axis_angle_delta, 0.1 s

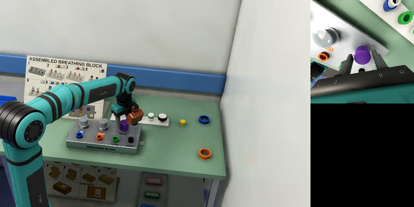R 489 -354 884, 0 0 -100, 50 -87 0, 55. Base. Camera -713 -251 1845, 80 -17 -57, -16 -98 5

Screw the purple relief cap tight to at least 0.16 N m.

position: 0.0 0.0 0.1; rotation: 0.00 0.00 1.00 34.5
base: 0.0 0.0 0.0
